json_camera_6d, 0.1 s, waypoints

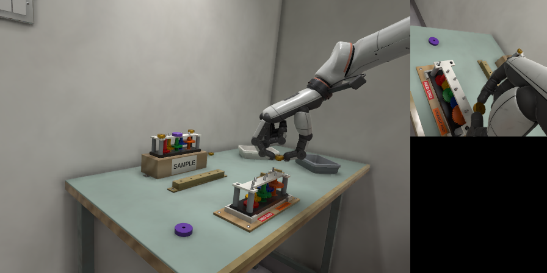R 188 63 640, -7 98 18, -99 -9 11, 8, tips 24 46 154, 25 87 156, 9 63 91, -14 59 82, -31 58 74. Base. Camera 1065, 7 -98 -17
{"arm": {"position": [0.188, 0.063, 0.640], "rotation": [-0.126, 0.167, -0.978, -0.989, -0.092, 0.112], "gripper": 0.008, "thumb": [0.024, 0.046, 0.154], "index": [0.025, 0.087, 0.156], "middle": [0.009, 0.063, 0.091], "ring": [-0.014, 0.059, 0.082], "little": [-0.031, 0.058, 0.074]}, "base": [0.000, 0.000, 0.000]}

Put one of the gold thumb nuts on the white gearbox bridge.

{"arm": {"position": [0.142, 0.059, 0.576], "rotation": [0.074, 0.169, -0.983, -0.994, -0.067, -0.086], "gripper": 0.000, "thumb": [0.024, 0.049, 0.153], "index": [0.025, 0.084, 0.155], "middle": [0.009, 0.063, 0.091], "ring": [-0.015, 0.060, 0.082], "little": [-0.030, 0.058, 0.075]}, "base": [0.000, 0.000, 0.000]}
